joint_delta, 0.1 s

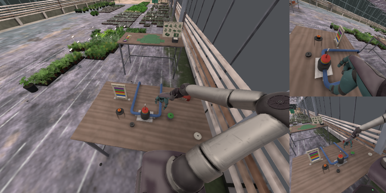R joints 56 46 65 110 -4 35 -48, 471 77 174, -21 16 -96, 62 78 0, 42, tips 15 8 125, 15 86 126, 7 44 74, -10 40 66, -21 39 60. Torso joints 744. Base. Camera 20 159 778, 66 5 -75, 8 -100 0

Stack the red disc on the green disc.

R426474532464514547530499t500500500i500500500m500500500r500500500l500500500 B500500500
